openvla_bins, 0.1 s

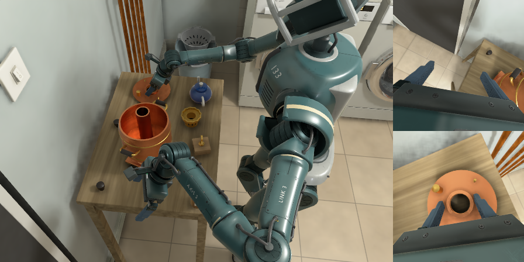R -202 -194 1478, -51 43 74, 24 -76 60, 70. L -158 182 917, -51 60 62, -17 -77 61, 110. Base. Camera 1074, 2 -62 -79

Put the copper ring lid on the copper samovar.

128 128 128 128 128 128 148 128 128 128 128 128 128 255 128 128 128
